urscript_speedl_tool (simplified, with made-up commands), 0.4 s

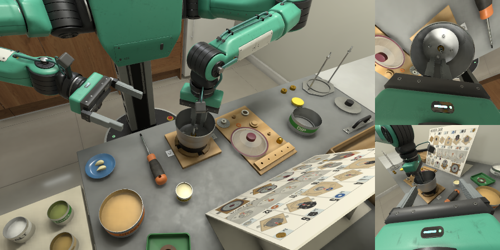R -128 368 383, 94 26 -23, -23 0 -97, 110. L 60 466 440, 0 100 0, -96 0 30, 16. Base. Camera 550, 4 74 67, 100 -6 0

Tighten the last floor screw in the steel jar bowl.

right: speedl(in_tool([0.000, 0.000, 0.000, 0.00, 0.00, 0.00]), a=5)
right: rq_move(0)
left: speedl(in_tool([0.000, 0.000, 0.012, 0.00, 0.00, 0.00]), a=5)
left: rq_move(218)
set_base([0.000, 0.000, 0.000])
